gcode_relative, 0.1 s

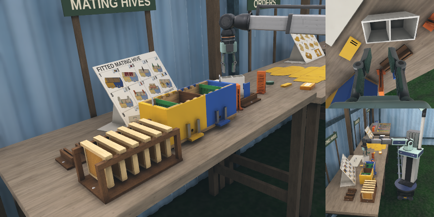R 607 -476 144, 1 0 -100, -96 28 0, 34. Camera 1206 748 408, -19 -93 -31, -97 23 -10

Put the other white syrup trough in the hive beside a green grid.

G91 G1 X-4.8 Y-4.5 Z-1.0 A0.0 B0.2 C0.7 S34.0
